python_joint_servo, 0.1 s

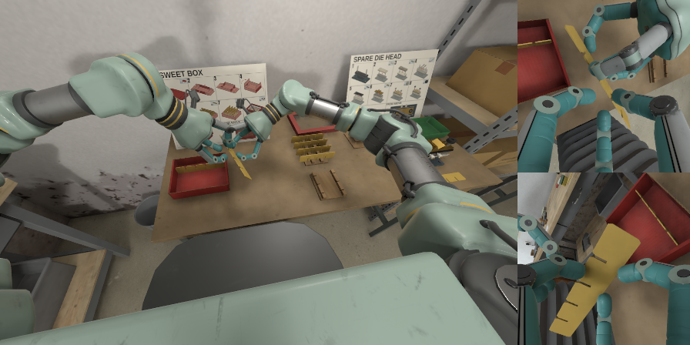R joints 74 32 -77 85 153 -76 131, 487 9 1001, -30 82 -49, 16 -46 -87, 39, tips 0 -31 132, 22 13 131, -22 14 132. L joints 93 37 -80 122 113 -82 -139, 442 26 1053, 17 -47 -86, 29 -81 50, 23, tips 0 20 146, 17 -10 146, -17 -10 146. Torso joints 370. Base. Head -10 53. Camera 99 -12 1395, 59 -10 -80, -17 -99 0
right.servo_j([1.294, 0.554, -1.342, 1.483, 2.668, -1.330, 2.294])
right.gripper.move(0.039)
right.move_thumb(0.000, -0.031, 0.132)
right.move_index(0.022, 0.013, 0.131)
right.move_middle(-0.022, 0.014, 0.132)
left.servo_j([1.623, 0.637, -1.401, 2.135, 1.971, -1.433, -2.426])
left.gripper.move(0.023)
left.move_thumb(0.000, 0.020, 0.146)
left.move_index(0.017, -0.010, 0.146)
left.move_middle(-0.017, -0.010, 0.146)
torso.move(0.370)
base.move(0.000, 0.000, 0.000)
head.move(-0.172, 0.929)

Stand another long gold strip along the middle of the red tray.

right.gripper.move(0.024)
right.move_thumb(0.000, -0.028, 0.131)
right.move_index(0.020, 0.012, 0.130)
right.move_middle(-0.019, 0.011, 0.130)
left.servo_j([1.571, 0.608, -1.414, 2.124, 1.890, -1.416, -2.422])
left.gripper.move(0.011)
left.move_thumb(0.000, 0.013, 0.143)
left.move_index(0.009, -0.005, 0.142)
left.move_middle(-0.008, -0.005, 0.142)
